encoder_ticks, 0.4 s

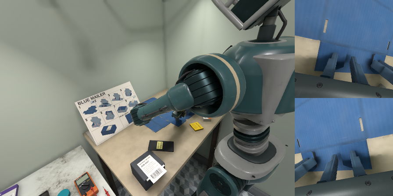R joints 6 -1 -8 101 18 -93 2, 433 -108 27, 20 35 -92, 20 -93 -31, 29. L joints 52 24 -91 102 34 -66 102, 410 -1 28, 33 -23 -92, 21 -93 31, 30. Torso joints 496. Base. Camera -188 521 615, 80 -39 -46, -48 -87 -10
2119,2035,1958,3201,2255,994,2065,29,2640,2317,1015,3206,2432,1292,3204,30,496,0,0,2048

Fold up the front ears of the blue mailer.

2127,2036,1949,3231,2243,962,2081,30,2656,2319,1022,3228,2450,1259,3198,30,496,0,0,2048
